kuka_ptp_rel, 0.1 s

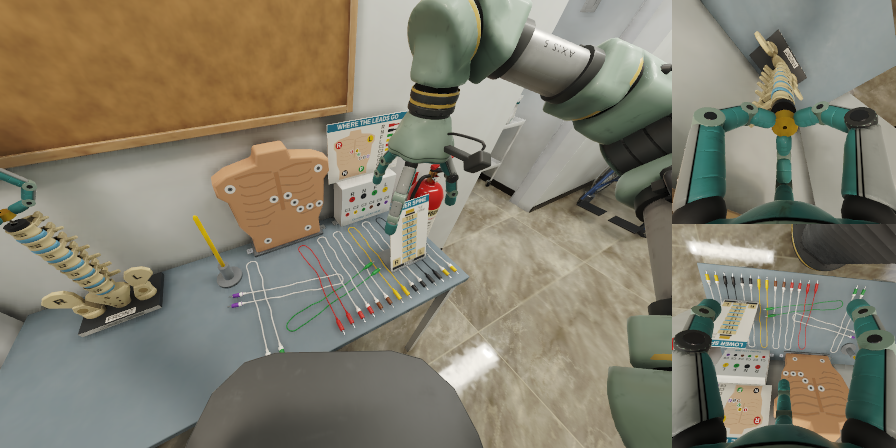R joints 110 32 -78 105 -118 135 117, 432 -133 1180, 0 0 -100, 0 100 0, 142, tips 0 -82 147, 71 41 147, -71 41 147. L joints 125 68 -111 60 -137 137 138, 436 623 1141, -2 0 -100, -94 -35 2, 22, tips 0 20 131, 16 -9 130, -16 -9 130. Torso joints 391. Base. Camera 108 1 1430, 72 -1 -69, -2 -100 0

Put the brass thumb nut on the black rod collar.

L: PTP_REL {A1 -0.03, A2 0.12, A3 0.07, A4 0.27, A5 0.00, A6 -0.02, A7 0.19}
L: GRIP(7.2)
